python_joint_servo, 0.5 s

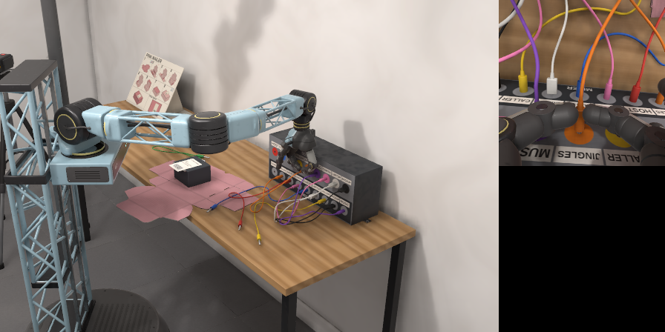R joints 32 84 86 84 -84 84 -76, 830 128 138, 4 5 -100, -62 78 1, 4, tips 0 -16 158, 30 94 176, 0 11 162, -30 95 176. Torso joints 549. Base. Camera 611 -1929 1112, 1 91 -42, 100 -1 0
arm.servo_j([0.552, 1.475, 1.509, 1.474, -1.469, 1.460, -1.328])
arm.gripper.move(0.004)
arm.move_thumb(0.000, -0.016, 0.158)
arm.move_index(0.030, 0.094, 0.176)
arm.move_middle(0.000, 0.011, 0.162)
arm.move_ring(-0.030, 0.095, 0.176)
torso.move(0.549)
base.move(0.000, 0.000, 0.000)

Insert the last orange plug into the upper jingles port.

arm.servo_j([0.553, 1.473, 1.505, 1.479, -1.473, 1.453, -1.302])
arm.gripper.move(0.016)
arm.move_thumb(0.000, -0.023, 0.158)
arm.move_index(0.030, 0.105, 0.171)
arm.move_middle(0.000, 0.020, 0.161)
arm.move_ring(-0.030, 0.101, 0.173)
